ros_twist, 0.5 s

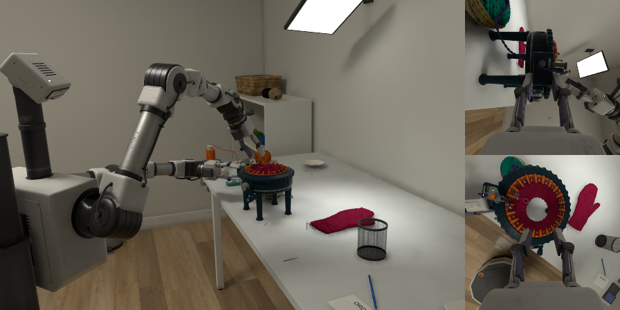R 661 -342 241, 39 -26 -88, -3 -96 27, 42. L 734 -225 139, 10 -99 0, 0 0 100, 34. Camera -601 -991 582, 84 49 -24, 50 -87 -4

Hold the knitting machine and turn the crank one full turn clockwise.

right_twist: {linear: {x: -0.180, y: -0.008, z: -0.086}, angular: {x: -0.02, y: -0.25, z: -0.30}}
right_gripper: {position: 0.042}
left_twist: {linear: {x: -0.002, y: 0.001, z: 0.001}, angular: {x: 0.00, y: 0.00, z: 0.00}}
left_gripper: {position: 0.020}
